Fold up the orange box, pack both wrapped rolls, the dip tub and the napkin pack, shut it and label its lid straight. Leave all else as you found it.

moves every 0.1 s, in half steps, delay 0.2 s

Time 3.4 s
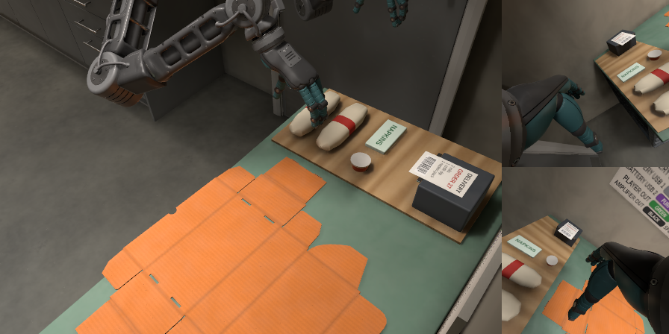C548 R516645422500600500574500433096t515488623i521606624m504606625r487607622e416638446 L571647510499600500426500567096t515512623i521394624m504394625r487393622e539670579

hold
Lt500501499i500498499
Lt500508497i500491496m500495498r500498499
Lt499515492i500485492m500486492r500491495
Lt500520488i500479486m500484489r500485490
Lt501517487i500482485m500485488r500483488
Lt500510490i500489489
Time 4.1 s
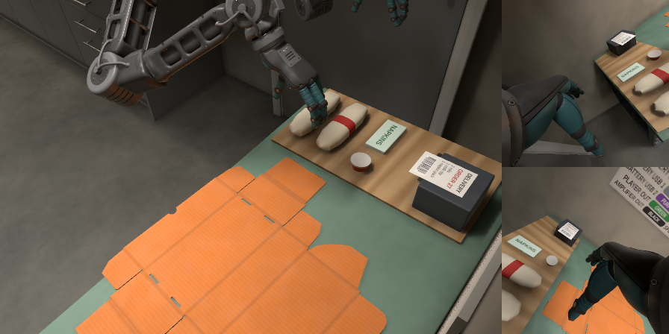C548 R516645422500600500574500433096t515488623i521606624m504606625r487607622e416638446 L571647510499600500426500567096t515523618i521386620m504385621r487388619e539670579

Lm500492494r500492494
Lm500495496r500494495
hold
hold
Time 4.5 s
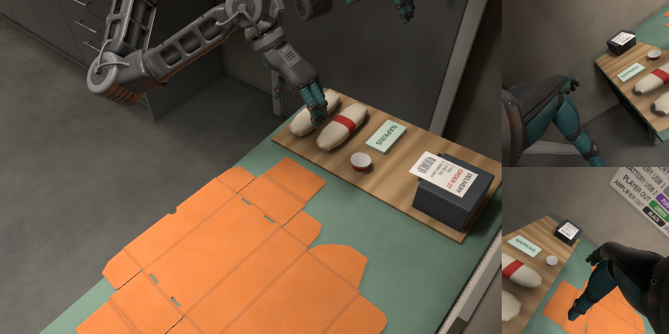C548 R516645422500600500574500433096t515488623i521606624m504606625r487607622e416638446 L571646510499600500426500567096t515536606i521371607m504372610r487372607e539670579

L497498495498498499500
L492492485494496498500e510498501
L488488478490494497500e522496505
L484486472487490496500e527494506
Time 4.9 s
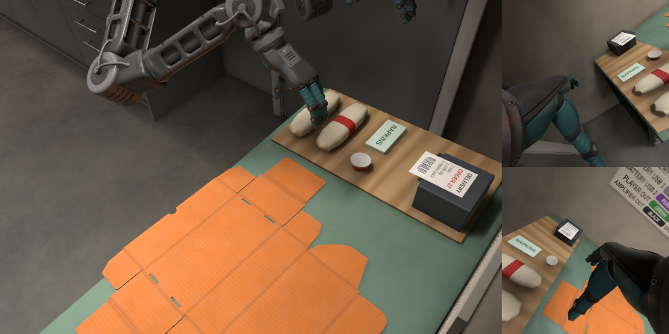C548 R516645422500600500574500433096t515488623i521606624m504606625r487607622e416638446 L571646509500600498425501566096t515536606i521370607m504370608r487369604e539670579

L475486465482488497500e530494505
L471486460478488497500e536492507
L465488456475488499500e539488508
L459490456473488500500e543486509
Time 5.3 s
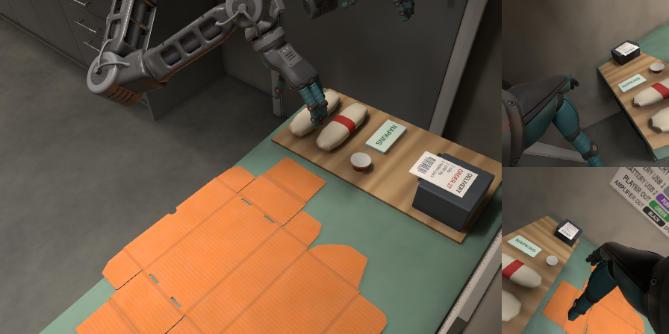C548 R516645422500600500574500433096t515488623i521606624m504606625r487607622e416639446 L566643502503599487420510560096t515536606i521370607m504370608r487369604e546669580

L455496457472488502500e545484512
L454506461471490506500e548482515
L452514466470490508500e549480517
L452522473472490510500e547478517
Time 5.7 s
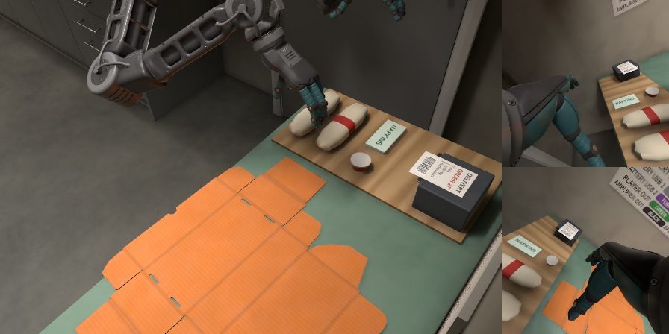C548 R516645422500600500574500433096t515488623i521606624m504606625r487607622e416638446 L557641491505595468415521549096t515536606i521370607m504370608r487369604e556665582

L456528478473492513500e547476517
L460534486476492516500e545476518
L467538492480492517500e540476519
L471540498482492518500e536476517
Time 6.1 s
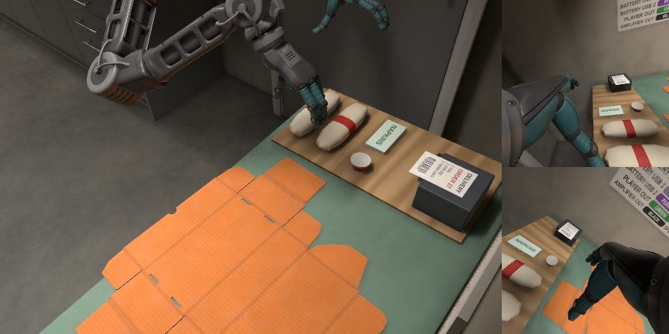C548 R516645422500600500574500433096t515488623i521606624m504606625r487607622e416639446 L547646485502587450411524538096t515536606i521370607m504370608r487369604e566660586

L479542502485494516500e534478519
L484538505487494515500e528480517
L489534507490494514500e523482513
L492528506493496510500e518486510
